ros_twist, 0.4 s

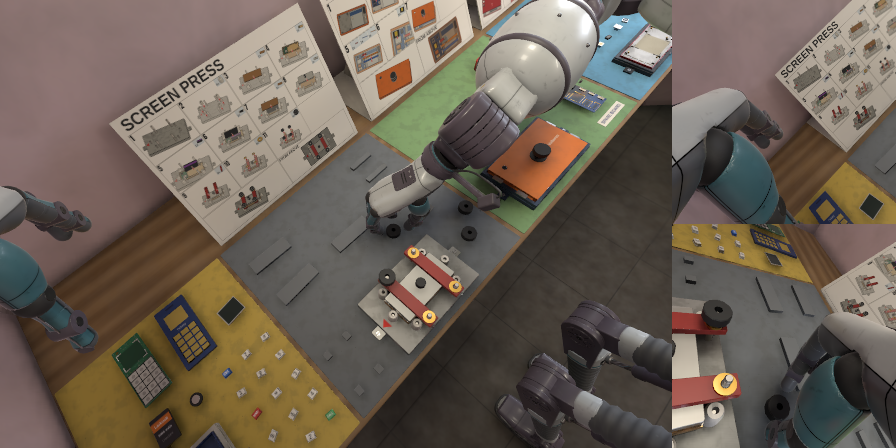R 592 181 32, -1 -1 -100, 63 78 -1, 22, tips 21 29 153, 22 88 155, 9 54 93. L 703 582 326, 0 0 -100, -95 30 0, 119, tips 21 14 152, 30 -130 154, 6 -130 154. Camera 395 442 648, 41 -26 -88, -68 -72 -10

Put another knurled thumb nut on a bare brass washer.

right_twist: {linear: {x: 0.000, y: 0.002, z: -0.019}, angular: {x: 0.00, y: 0.00, z: 0.00}}
right_gripper: {position: 0.020}
right_thumb: {thumb_x: 0.000, thumb_y: 0.000, thumb_z: 0.000}
right_index: {index_x: 0.001, index_y: -0.009, index_z: -0.002}
right_middle: {middle_x: 0.000, middle_y: 0.000, middle_z: 0.000}
left_twist: {linear: {x: 0.000, y: 0.000, z: 0.000}, angular: {x: 0.00, y: 0.00, z: 0.00}}
left_gripper: {position: 0.119}
left_thumb: {thumb_x: 0.000, thumb_y: 0.000, thumb_z: 0.000}
left_index: {index_x: 0.000, index_y: 0.000, index_z: 0.000}
left_middle: {middle_x: 0.000, middle_y: 0.000, middle_z: 0.000}
